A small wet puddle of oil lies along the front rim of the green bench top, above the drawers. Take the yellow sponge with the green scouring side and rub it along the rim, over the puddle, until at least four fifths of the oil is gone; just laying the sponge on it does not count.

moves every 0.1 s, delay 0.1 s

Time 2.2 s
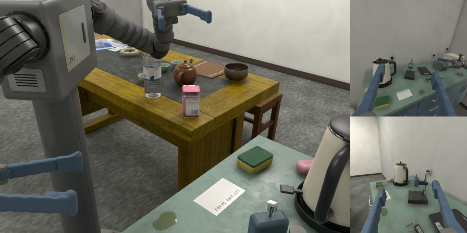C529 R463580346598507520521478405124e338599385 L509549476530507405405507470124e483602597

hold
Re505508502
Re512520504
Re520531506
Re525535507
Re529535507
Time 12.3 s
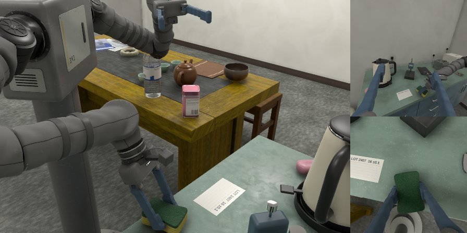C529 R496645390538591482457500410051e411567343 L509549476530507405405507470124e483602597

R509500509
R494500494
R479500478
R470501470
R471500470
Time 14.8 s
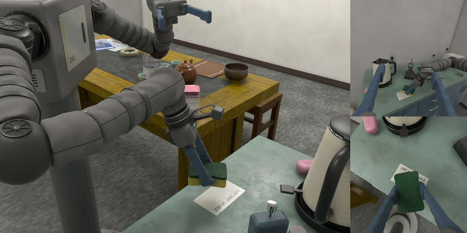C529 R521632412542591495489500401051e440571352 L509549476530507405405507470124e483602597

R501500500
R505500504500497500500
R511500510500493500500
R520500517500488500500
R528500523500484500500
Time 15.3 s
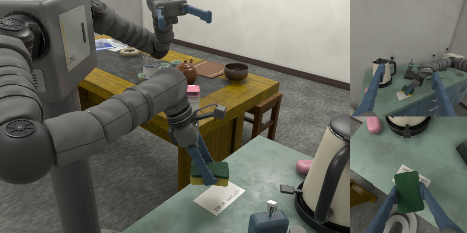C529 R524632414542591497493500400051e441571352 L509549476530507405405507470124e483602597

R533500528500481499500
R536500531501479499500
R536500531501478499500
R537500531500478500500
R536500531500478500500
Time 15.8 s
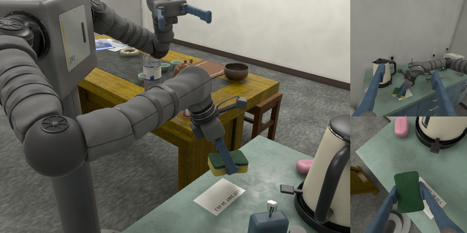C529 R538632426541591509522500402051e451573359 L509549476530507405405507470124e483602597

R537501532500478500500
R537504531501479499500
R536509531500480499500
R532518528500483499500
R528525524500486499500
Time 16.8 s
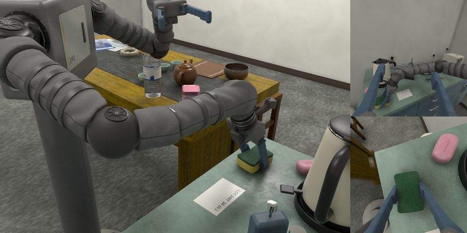C529 R560644445534591525560500420051e471579379 L509549476530507405405507470124e483602597

R500501500500500500540
R499500499500500500540
R500500499500500500540
R500500500500500500534
hold
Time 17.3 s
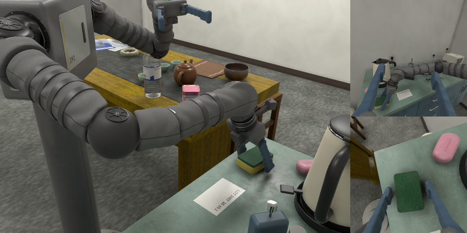C529 R560644445534591525560500420091e471580379 L509549476530507405405507470124e483602597

hold
hold
hold
hold
hold
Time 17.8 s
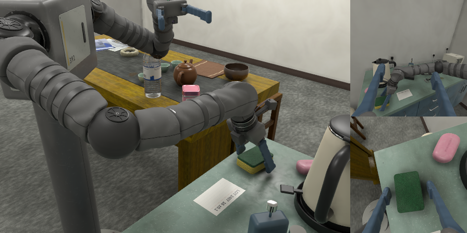C529 R561644445534591525560500420097e471580379 L509549476530507405405507470124e483602597

R496492497
R492483494500500500527
R486471489
R480465485
R473460479
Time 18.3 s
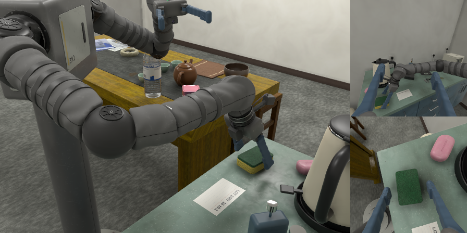C529 R558638442534591525560500420097e470577376 L509549476530507405405507470124e483602597

R467460475
R464461473
R465465474
R471472478
R478480484
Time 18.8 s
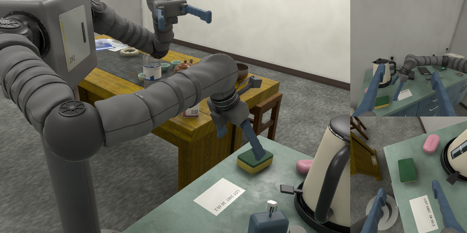C529 R544622432535590525560499420124e459569363 L509549476530507405405507470124e483602597

R487489491
hold
hold
hold
hold
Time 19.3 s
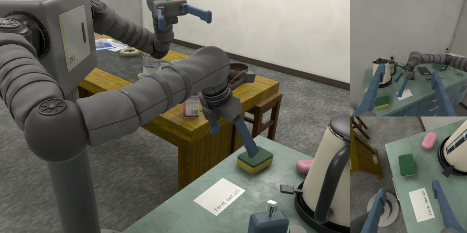C529 R539618429534591525560500420124e453566359 L509549476530507405405507470124e483602597

hold
hold
hold
hold
hold
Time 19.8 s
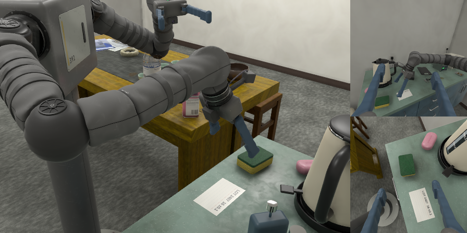C529 R539618429534591525560500420124e454566359 L509549476530507405405507470124e483602597

hold
hold
hold
hold
hold
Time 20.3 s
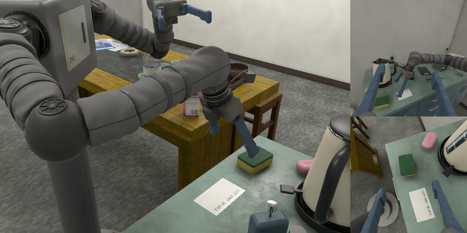C529 R539618429534591525560500420124e454566359 L509549476530507405405507470124e483602597

hold
hold
hold
hold
hold
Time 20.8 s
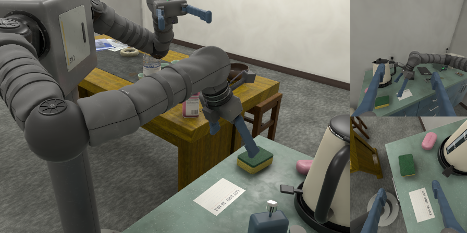C529 R539618429534591525560500420124e454566359 L509549476530507405405507470124e483602597

done
